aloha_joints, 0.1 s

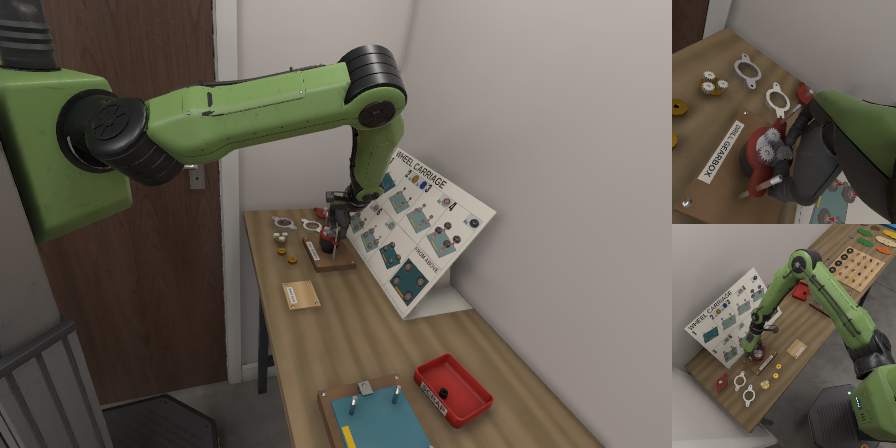R joints -44 123 103 14 93, 481 -349 66, 0 0 -100, 78 63 0, 11, tips 17 28 106, 17 65 108, 7 43 72, -10 41 64. Torso joints 679. Base. Camera -287 -607 533, 83 28 -47, 38 -92 12
[-0.774, 2.142, 1.796, 0.241, 1.617, 0.12, 0.017, 0.028, 0.106, 0.017, 0.065, 0.108, 0.007, 0.043, 0.072, -0.010, 0.041, 0.064, 0.679, 0.000, 0.000, 0.000]

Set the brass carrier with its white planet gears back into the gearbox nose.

[-0.776, 2.141, 1.799, 0.237, 1.614, 0.12, 0.017, 0.028, 0.106, 0.018, 0.065, 0.107, 0.007, 0.044, 0.073, -0.010, 0.041, 0.065, 0.683, 0.000, 0.000, 0.000]
